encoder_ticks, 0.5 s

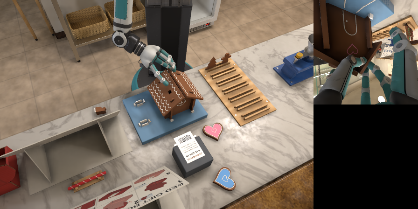R joints 26 54 106 79 67 170, 583 -6 163, 37 83 -42, -33 54 78, 3, tips 0 -10 146, 89 -29 145, 5 7 146, -6 7 147, -89 -29 145. Torso joints 858. Base. Camera 1266 -59 927, -55 -1 -83, 0 100 -2
2349,2666,3259,2945,2815,3980,3,0,-10,146,89,-29,145,5,7,146,-6,7,147,-89,-29,145,858,0,0,2048

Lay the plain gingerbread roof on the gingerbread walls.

2350,2670,3255,2945,2816,3979,1,0,-11,146,90,-29,145,6,7,146,-6,8,147,-89,-29,145,858,0,0,2048
